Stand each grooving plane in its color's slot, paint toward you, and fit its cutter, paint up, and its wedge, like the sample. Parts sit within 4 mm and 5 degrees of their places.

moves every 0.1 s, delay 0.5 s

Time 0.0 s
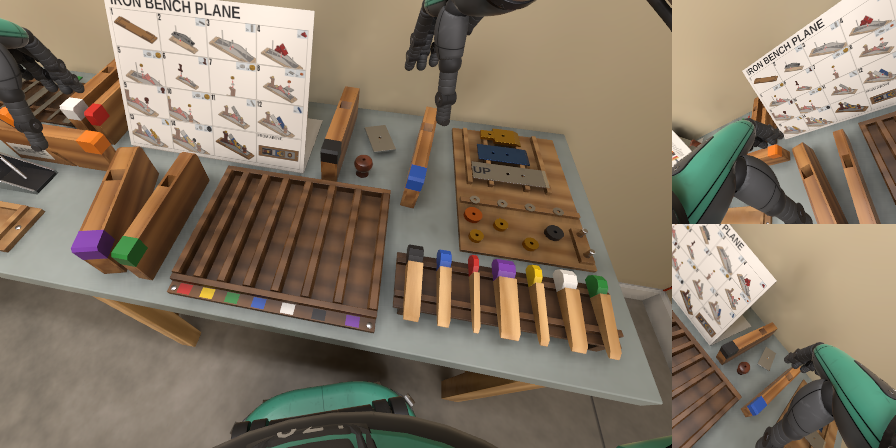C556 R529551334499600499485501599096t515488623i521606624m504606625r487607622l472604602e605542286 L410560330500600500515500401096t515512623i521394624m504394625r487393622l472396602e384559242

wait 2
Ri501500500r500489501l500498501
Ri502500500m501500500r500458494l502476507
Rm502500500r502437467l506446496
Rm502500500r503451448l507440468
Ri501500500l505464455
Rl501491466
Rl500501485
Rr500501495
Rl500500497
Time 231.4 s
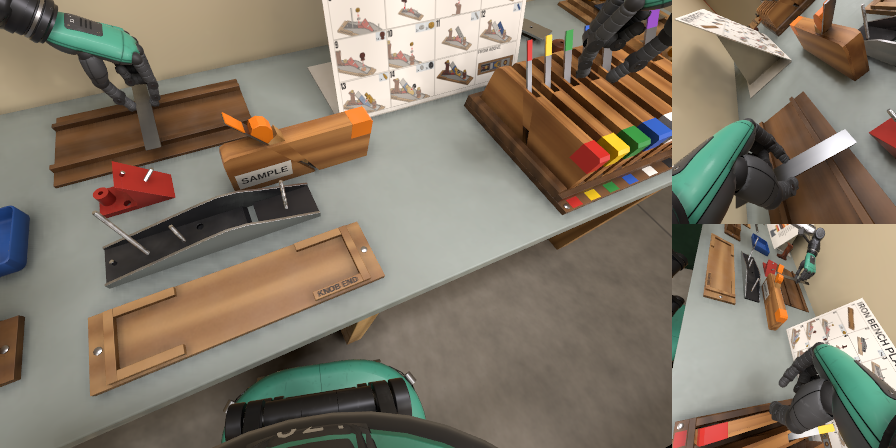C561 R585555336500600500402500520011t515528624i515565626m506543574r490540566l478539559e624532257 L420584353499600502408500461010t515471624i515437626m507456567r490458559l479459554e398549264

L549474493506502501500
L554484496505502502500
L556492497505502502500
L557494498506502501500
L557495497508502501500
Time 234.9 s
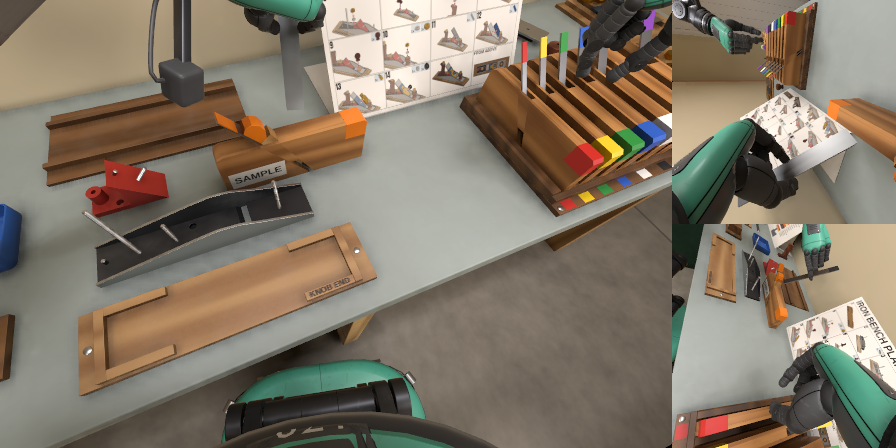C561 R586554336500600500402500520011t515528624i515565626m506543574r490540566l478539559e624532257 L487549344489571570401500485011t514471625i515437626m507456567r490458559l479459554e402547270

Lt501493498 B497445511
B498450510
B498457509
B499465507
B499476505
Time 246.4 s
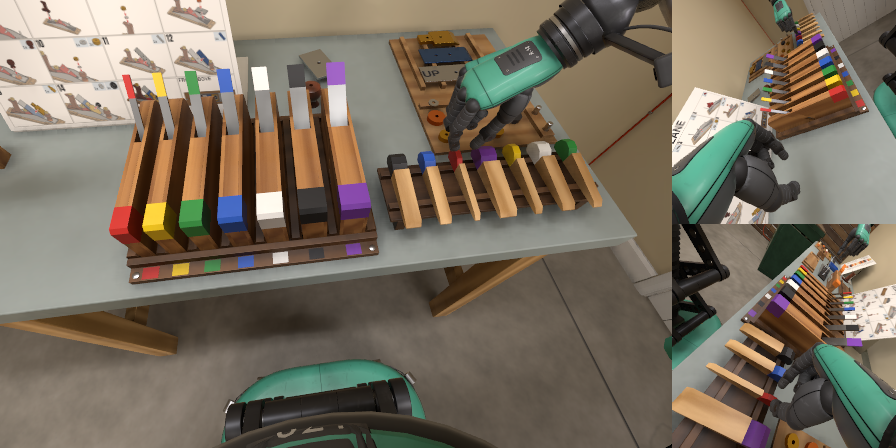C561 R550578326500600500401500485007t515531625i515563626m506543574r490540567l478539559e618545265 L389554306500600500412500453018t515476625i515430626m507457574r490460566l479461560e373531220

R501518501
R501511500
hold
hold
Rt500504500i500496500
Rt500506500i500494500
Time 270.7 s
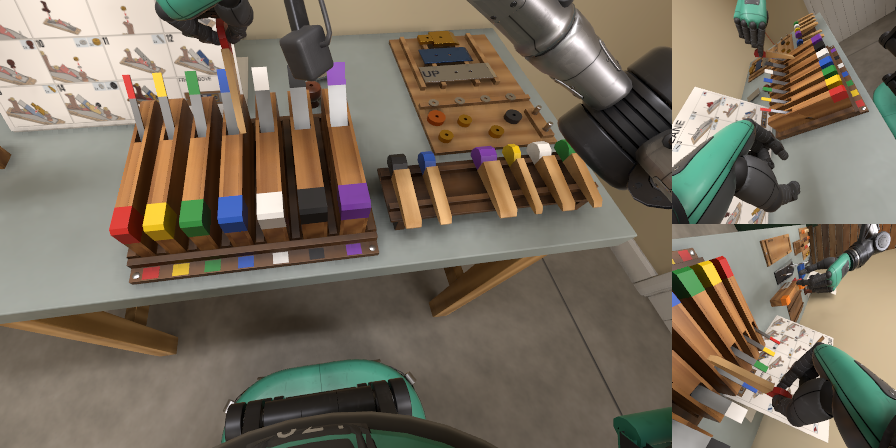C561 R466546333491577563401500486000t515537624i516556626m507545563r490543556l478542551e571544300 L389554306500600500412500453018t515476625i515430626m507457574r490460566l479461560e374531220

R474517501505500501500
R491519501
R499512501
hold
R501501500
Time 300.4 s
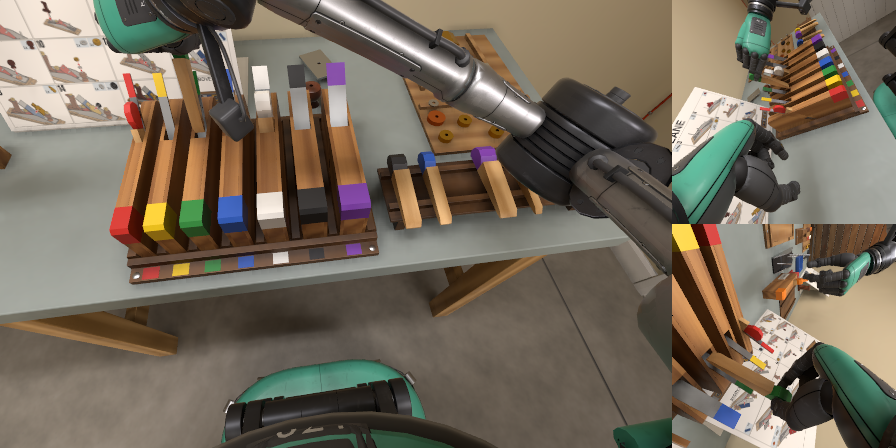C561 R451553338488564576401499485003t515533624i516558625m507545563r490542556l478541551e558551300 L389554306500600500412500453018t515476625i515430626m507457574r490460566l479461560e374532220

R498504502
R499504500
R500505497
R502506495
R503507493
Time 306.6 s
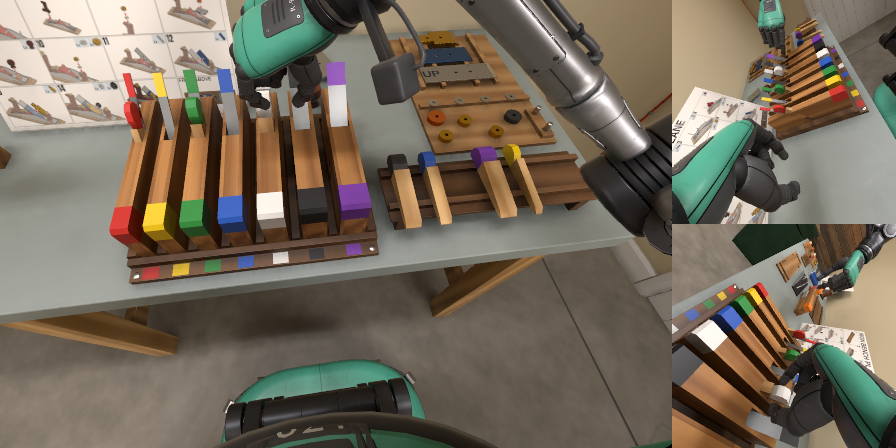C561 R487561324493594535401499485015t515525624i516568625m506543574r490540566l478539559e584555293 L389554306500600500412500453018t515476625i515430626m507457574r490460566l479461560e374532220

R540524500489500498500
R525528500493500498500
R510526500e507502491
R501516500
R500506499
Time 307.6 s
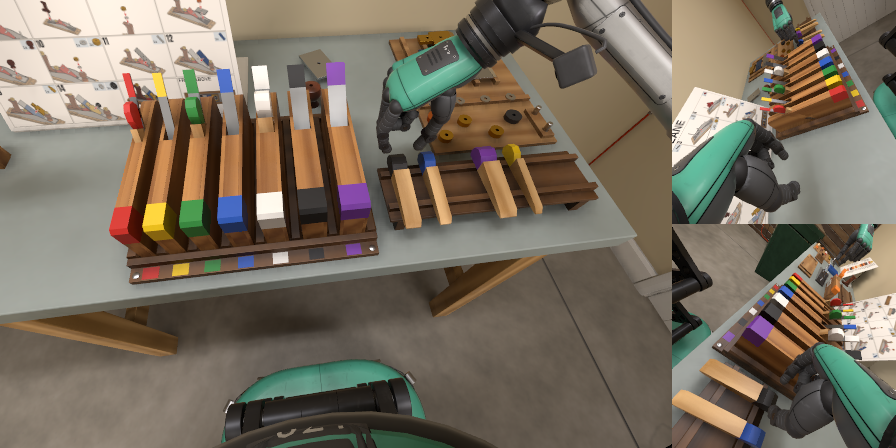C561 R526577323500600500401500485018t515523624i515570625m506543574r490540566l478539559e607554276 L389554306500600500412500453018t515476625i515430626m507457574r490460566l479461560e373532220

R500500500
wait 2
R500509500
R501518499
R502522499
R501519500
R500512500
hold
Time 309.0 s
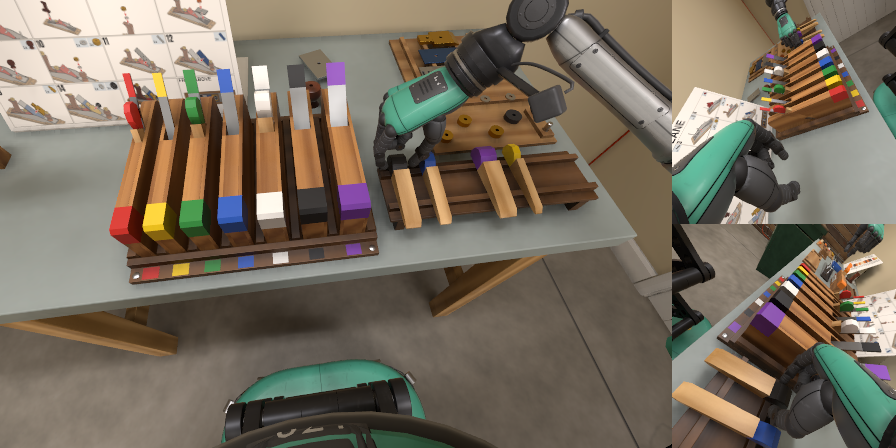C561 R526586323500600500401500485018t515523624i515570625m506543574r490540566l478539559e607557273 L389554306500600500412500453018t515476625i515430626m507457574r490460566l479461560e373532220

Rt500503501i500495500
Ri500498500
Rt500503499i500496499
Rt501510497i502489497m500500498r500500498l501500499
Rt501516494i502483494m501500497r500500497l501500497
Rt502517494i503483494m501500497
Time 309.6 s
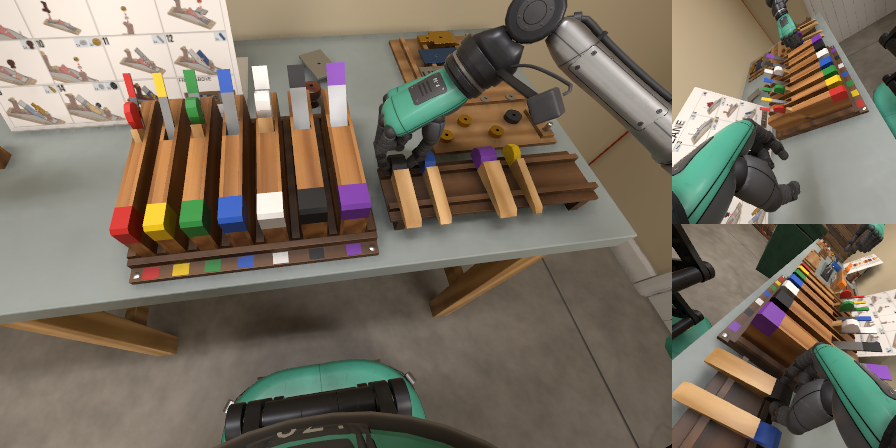C561 R526586323500600500401500485011t515528624i515565626m506543574r490540566l478539559e607557273 L389554306500600500412500453018t515476625i515430626m507457574r490460566l479461560e374532220

Rt501518495i503482494m500500497r500500497l501500497
Rm500500497r500500497
Rm500500497r500500497l500500498
Rm500500497r500500497l500500498
hold
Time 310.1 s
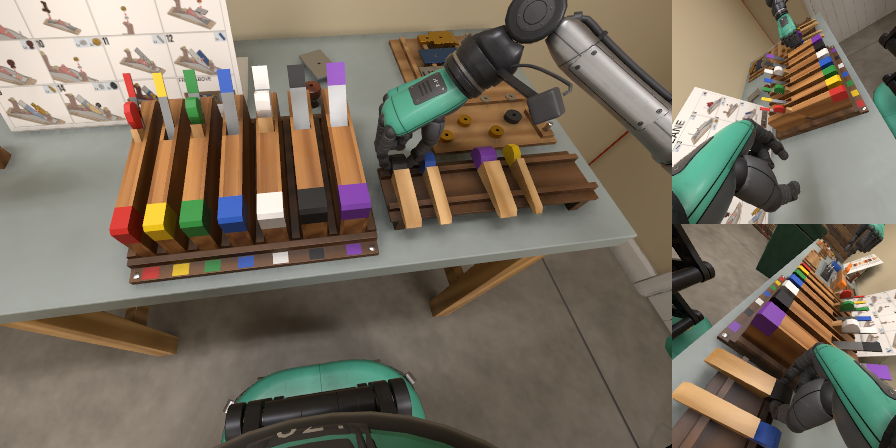C561 R526586323500600500401500485008t515529624i515563625m506543572r490540563l479539557e607557273 L389554306500600500412500453018t515476625i515430626m507457574r490460566l479461560e374532220

Rm500500497r500501498l500501498
R500494500
R500486500
R498473502503500501500m500501498r499501499l500501499
R495462504507500501500
R492453506511500501500
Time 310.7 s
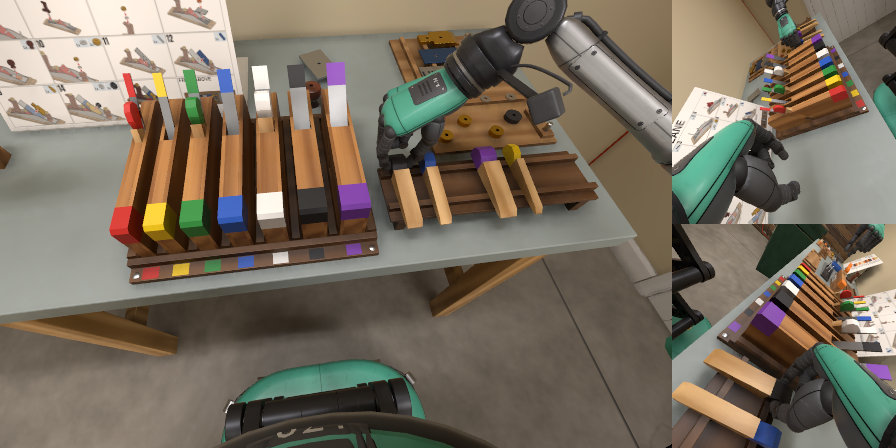C561 R526586323500600500401500485008t515530624i516563625m507543567r491540559l479539553e607557273 L389554306500600500412500453018t515476625i515430626m507457574r490460566l479461560e374532220

R490449508514500502500t502518494m500501499r500501499l500501499
R486451510516500503500
R482456512517500503500
R477465512518500502500
R472473512519500503500
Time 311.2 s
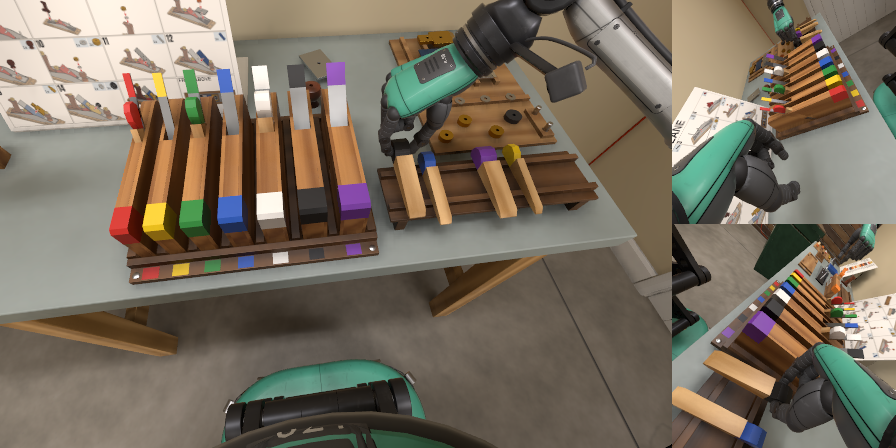C561 R525577324499600505401500485009t515530624i516563625m507544563r490541557l478541551e607555275 L389554306500600500412500453018t515476625i515430626m507457574r490460566l479461560e373532220

R469481512519500503500
R467487512519500503500e486499511
R466491513519500503500
R464493513520500503500
R464496513519500503500
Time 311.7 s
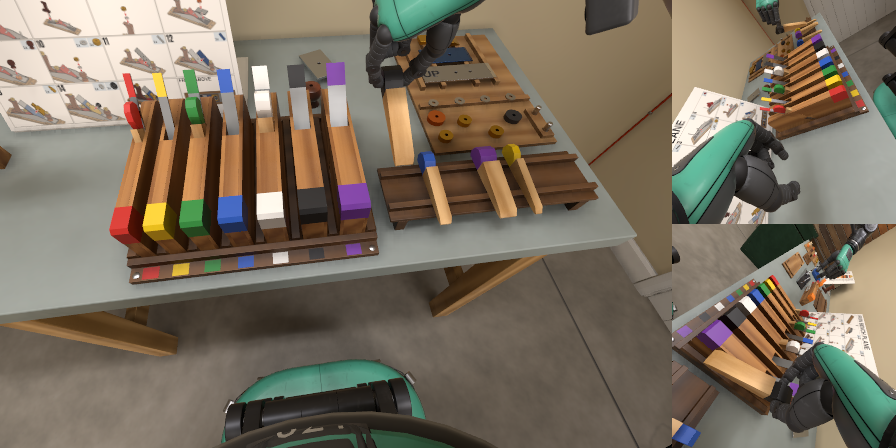C561 R517554330495595532401500485009t515530624i515563625m507545562r490542556l478542551e602550283 L389554306500600500412500453018t515476625i515430626m507457574r490460566l479461560e373532220

R465499513519500503500
R473506510515500502500
R485516505509500502500
R495518502
hold
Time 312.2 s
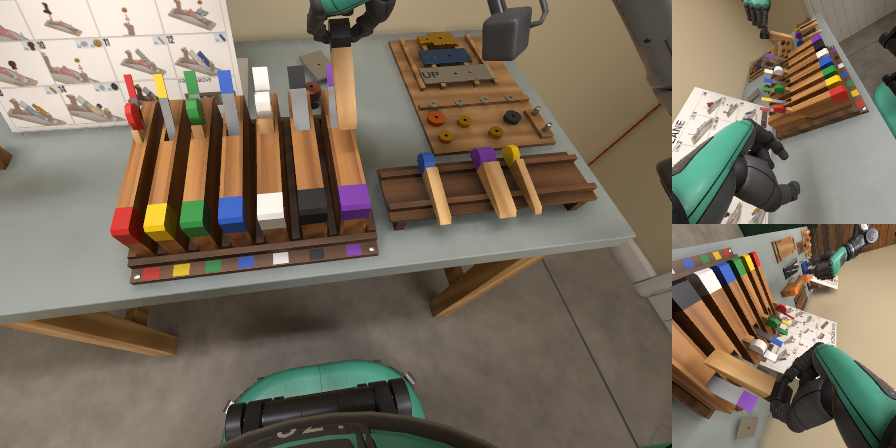C561 R500547338491579561401500486009t515530624i515563625m507545562r490542556l478542551e594550289 L389554306500600500412500453018t515476625i515430626m507457574r490460566l479461560e374532220

hold
R500500499
hold
hold
hold
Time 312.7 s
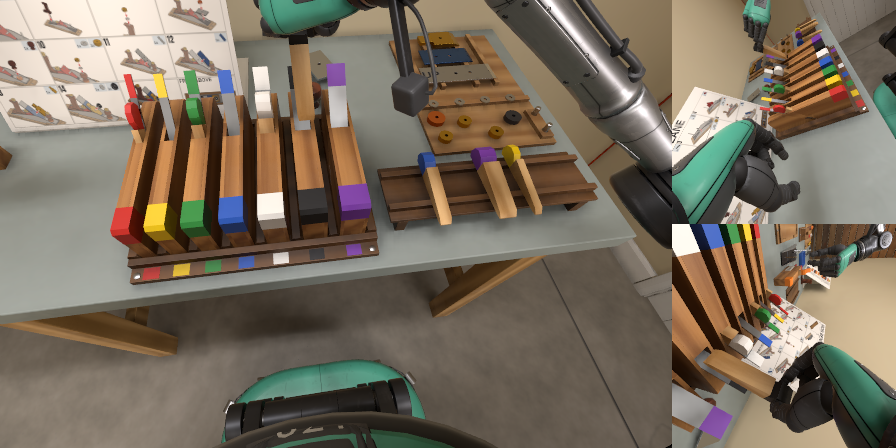C561 R489550343489565575401499486009t515530624i515563625m507545562r490542556l478542551e589555290 L389554306500600500412500453018t515476625i515430626m507457574r490460566l479461560e374532220

R501500500
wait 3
R499503503
R498507506
R497509506
R497506504
R497504503
R497503503
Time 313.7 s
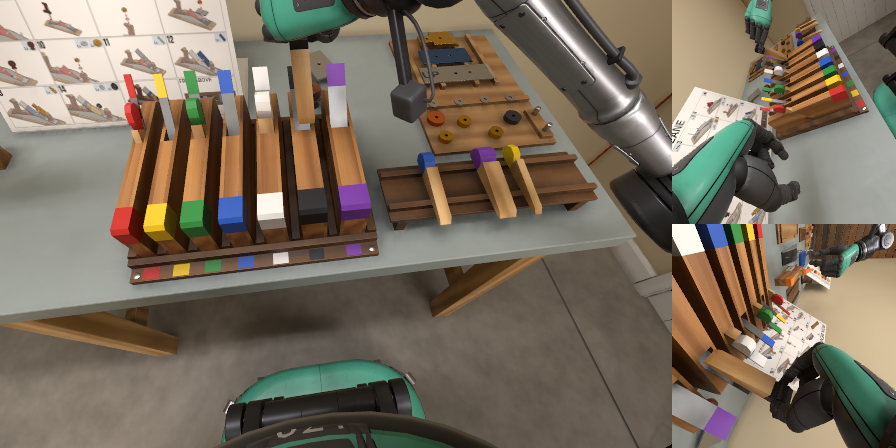C561 R489551343489565576401499486009t515530624i515563625m507545562r490542556l478542551e589555289 L389554306500600500412500453018t515476625i515430626m507457574r490460566l479461560e374532220

R497504503
R497504502
R498504501
R499504499
R501505497
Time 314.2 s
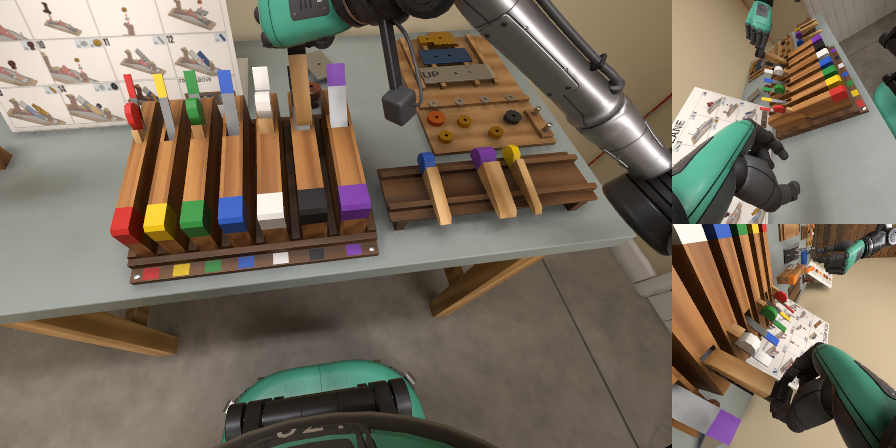C561 R488554345489565575401499486009t515530624i515563625m507545562r490542556l478542551e588557289 L389554306500600500412500453018t515476625i515430626m507457574r490460566l479461560e374532220

R502506495
R503508494
R502508493
R501505495t503517495r500501499
hold
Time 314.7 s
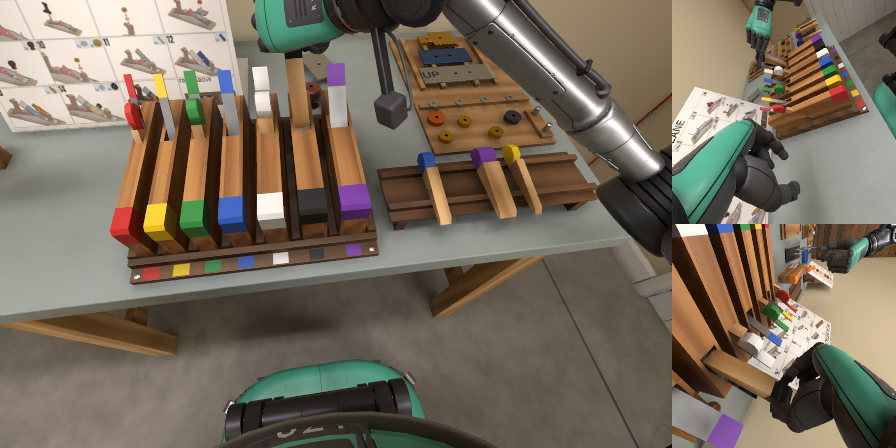C561 R486557346489565575401499486009t515530624i515563625m507545562r490542556l478542551e587558289 L389554306500600500412500453018t515476625i515430626m507457574r490460566l479461560e374532220

hold
R501503498t502520493i503479492
R502507495500500501500t503522492i504477491
R503512491499500501500t503523492
R503514488i504476491
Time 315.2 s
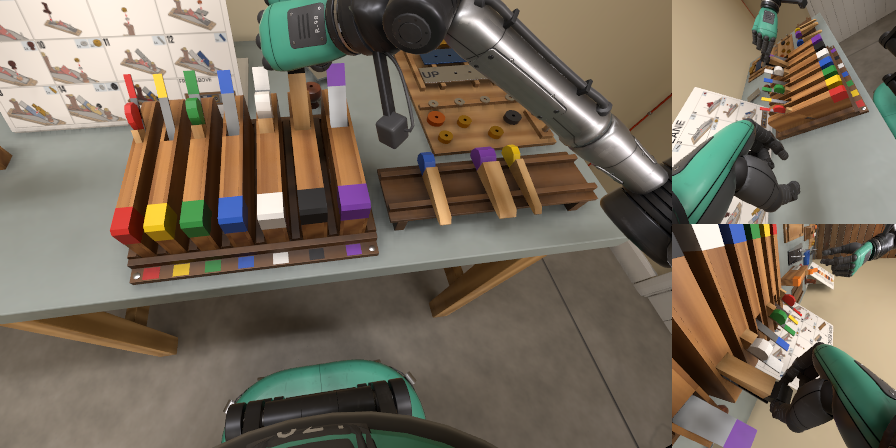C561 R487560343489565576401499486009t515530624i515563625m507545562r490542556l478542551e589559287 L389554306500600500412500453018t515476625i515430626m507457574r490460566l479461560e374532220

R502516486t502524491i503475490
R502516485
R501514487t503523492i504476491
R501511490
R501509491t504522493i504478492
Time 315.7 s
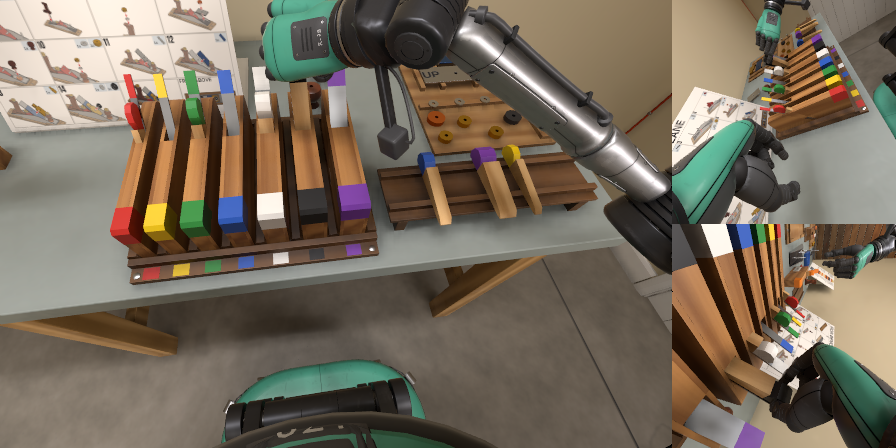C561 R488563342488565575401498486009t516530624i517563626m507545562r490543555l478542550e591561285 L389554306500600500412500453018t515476625i515430626m507457574r490460566l479461560e374532220

R501507491t504520493i503480492
R500504492t504518494i503481493
R500503494t505516495i503483494
hold
Rt505517495i503482494
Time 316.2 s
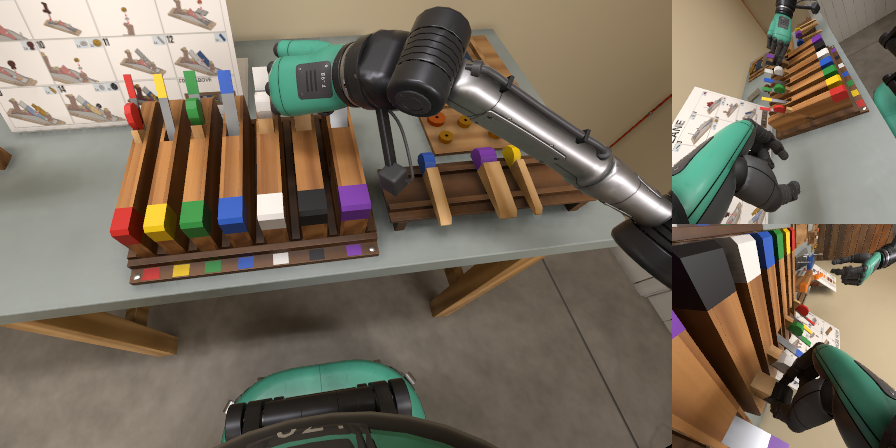C561 R489570336488565575401498486009t514530624i515563626m507545562r490543555l478542550e594564281 L389555306500600500412500453018t515476625i515430626m507457574r490460566l479461560e374532220

Rt505518494
R500500497
R500500499
R499499501
R499499502t505519494i504480493
R499498502
Rt504520493
Rt502520493
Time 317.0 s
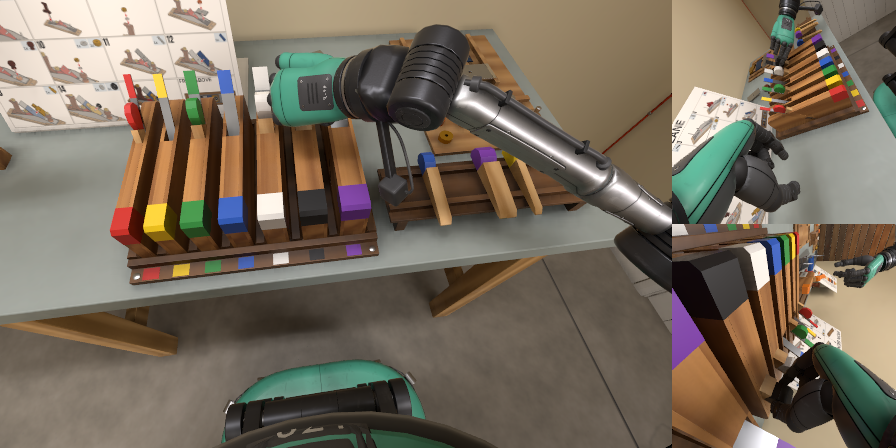C561 R489572335488565575401498486009t514530624i515563626m507545562r490543555l478542550e595564280 L389555306500600500412500453018t515476625i515430626m507457574r490460566l479461560e374532220

hold
hold
hold
Rt502521493i501479492
hold
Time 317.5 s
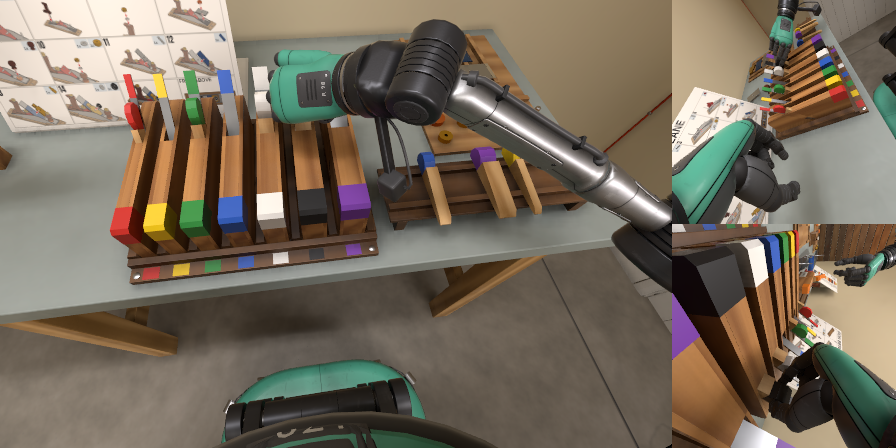C561 R489572336488565575401498486009t517530624i517563626m507545562r490543555l478542550e594564281 L389554306500600500412500453018t515476625i515430626m507457574r490460566l479461560e374532220

R500499500t503521493
Ri504480493
Rt504520493
Ri503480493
hold
R500499499
R500496500
R500494500
R500492500
R499494499
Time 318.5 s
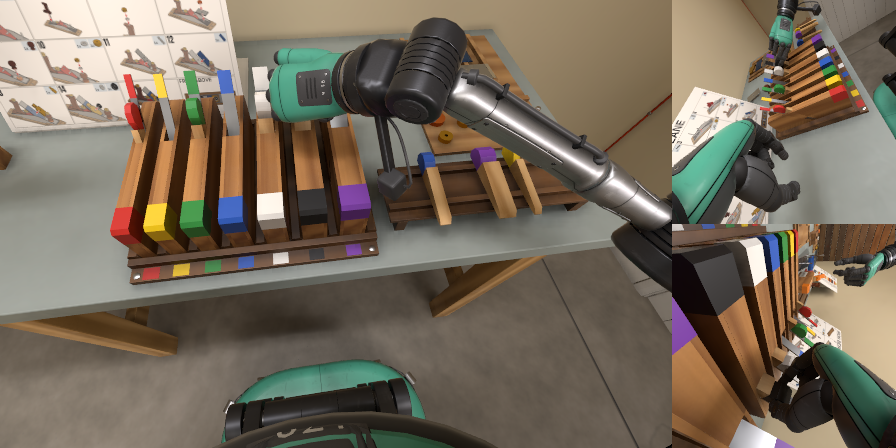C561 R489572336488565575401498486009t516530624i516563626m507545562r490543555l478542550e594564281 L389554306500600500412500453018t515476625i515430626m507457574r490460566l479461560e374532220

hold
Rt502522493
hold
hold
R500494502t502520493i503481493
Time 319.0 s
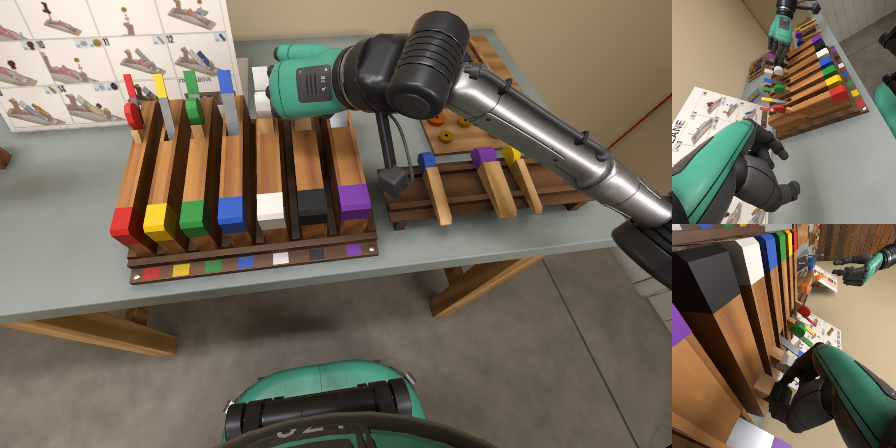C561 R489570336488565575401498486009t516529624i515562625m507545562r490543555l478542550e594564281 L389554306500600500412500453018t515476625i515430626m507457574r490460566l479461560e374532220

R500490505
R499488507
R499492505
R500501499t503521493i503480493
R501509492
R502512490
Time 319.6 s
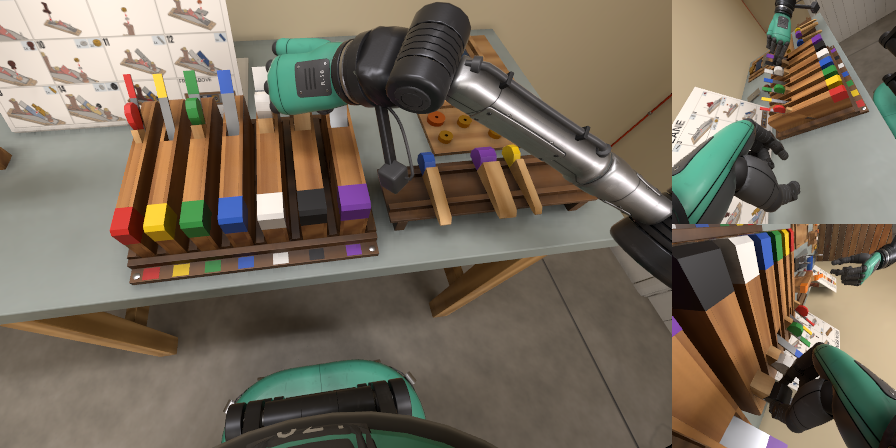C561 R489569337488565575401498486009t516529624i515562625m507545562r490543555l478542550e593563282 L389554306500600500412500453018t515476625i515430626m507457574r490460566l479461560e374532220

R502512490
R501510490
R501508490t505520494i504480493
R501505492
R500502495500500500500t505519494i503481493
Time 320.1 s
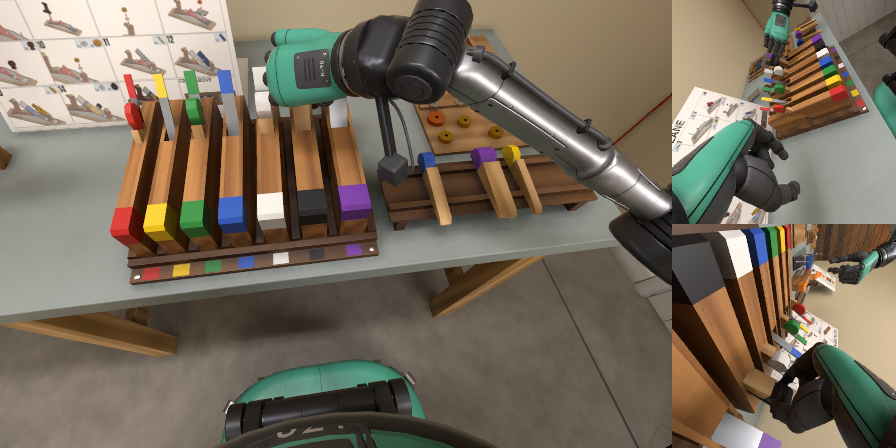C561 R489568337488565575401498486009t514530624i515563626m507545562r490543555l478542550e593563283 L389555306500600500412500453018t515476625i515430626m507457574r490460566l479461560e374532220

R500501496t504518494i502482493
Rt504517495i502483494
hold
R500500498t505519494i503481493
R500500500
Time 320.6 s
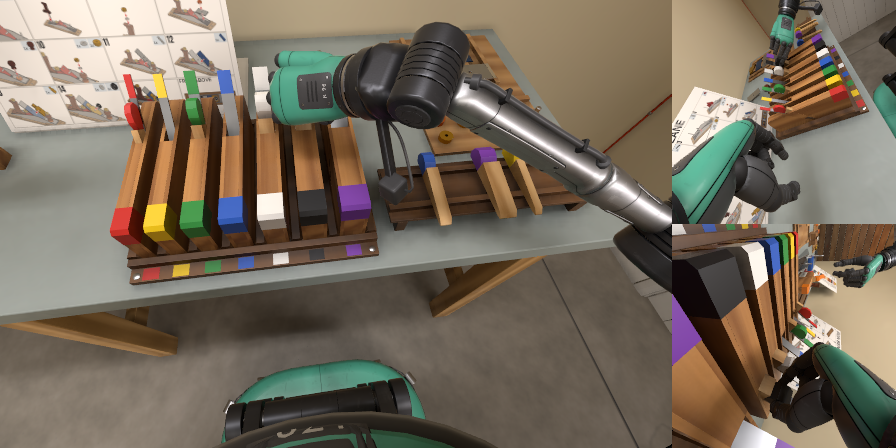C561 R489571335488565575401498486009t515530624i516563626m507545562r490543555l478542550e595564280 L389555306500600500412500453018t515476625i515430626m507457574r490460566l479461560e374532220

R499499501
R500499501
Rt504521493i503481493
hold
hold
R500499499t503516495i503485495
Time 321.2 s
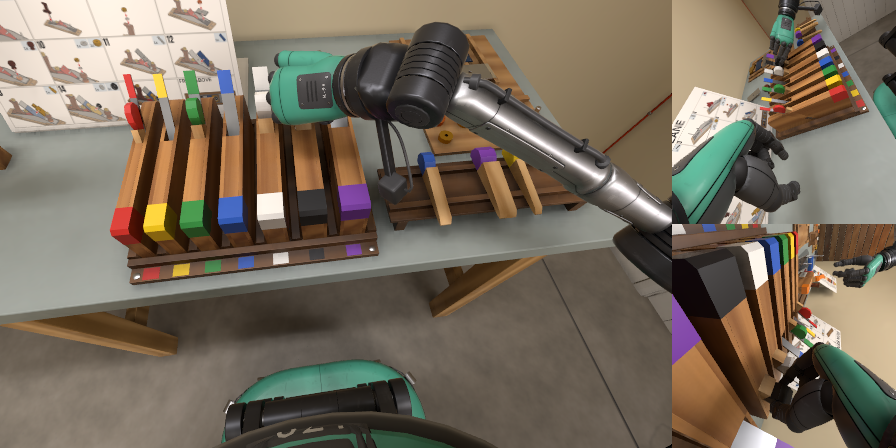C561 R489572335488565575401498486009t515529624i515562625m507545562r490543555l478542550e594564280 L389554306500600500412500453018t515476625i515430626m507457574r490460566l479461560e374532220

Rt501506499i501495499
Rt500499500i500501500
Rt500499500i499501500
Rt500499500i499502500
Rt500498500i500502500
Rt500495500i500505500m500500502r500499502l500499501
Rl501497503
Rt500498500m500498507r500499505l500499504
Rm500498508l500499503
Rm499499507r500499507l500499505
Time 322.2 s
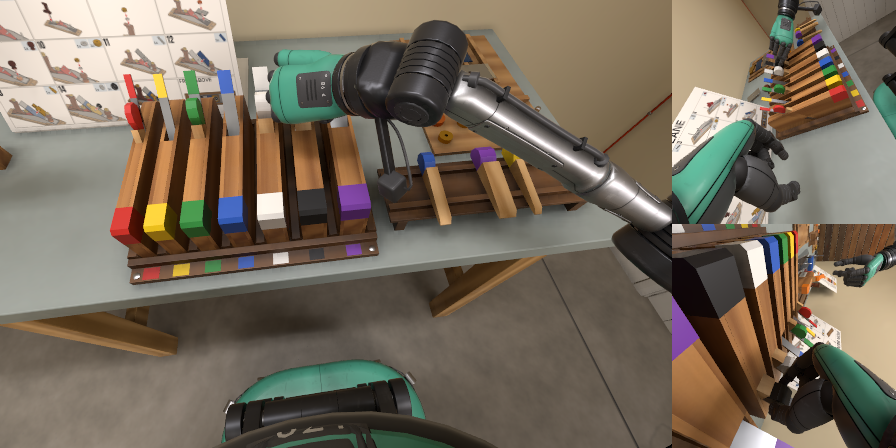C561 R489571335488565575401498486013t515527625i515565626m507545562r490543555l478542550e594564281 L389554306500600500412500453018t515476625i515430626m507457574r490460566l479461560e374532220

Rm499500505r500499505l501499504
R500498499m500500502r500499503l501500504
R501491493499500500500m500501502r500500502
R502482487497500500500
R504470489491500499500
